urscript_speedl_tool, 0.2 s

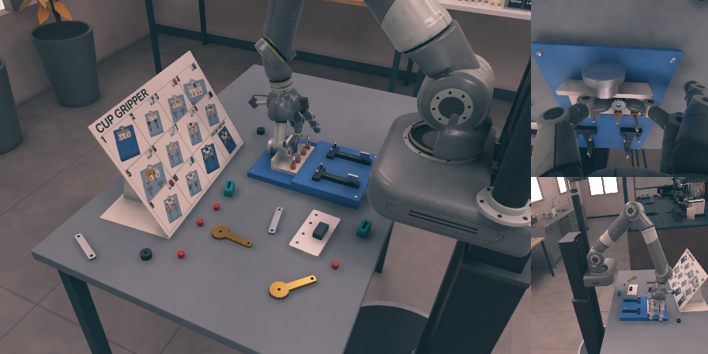R 78 710 1044, 19 98 -9, 43 0 90, 22, tips 0 -25 158, 30 111 168, 0 20 160, -30 111 167. Base. Camera 750, 0 61 79, 100 0 0

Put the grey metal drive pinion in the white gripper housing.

speedl(in_tool([-0.004, 0.000, -0.022, 0.00, 0.00, 0.00]), a=5)
rq_move(205)
set_thumb([0.000, -0.008, 0.000])
set_index([0.000, 0.015, -0.010])
set_middle([0.000, 0.016, 0.002])
set_ring([0.000, 0.013, -0.011])
set_base([0.000, 0.000, 0.00])
